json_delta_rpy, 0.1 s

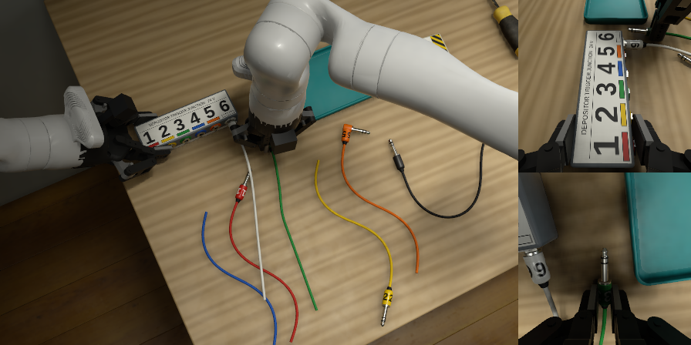R 635 7 27, 0 0 -100, -11 -99 0, 11. L 707 180 36, 6 -77 -64, -100 -7 0, 53. Camera 336 185 885, 28 -16 -95, -38 -93 4

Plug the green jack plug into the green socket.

{"right": {"position": {"x": -1.0, "y": 9.2, "z": 9.9}, "rotation": {"roll": 1.5, "pitch": -0.1, "yaw": 0.7}, "grip": 0.00}, "left": {"grip": 0.50}}
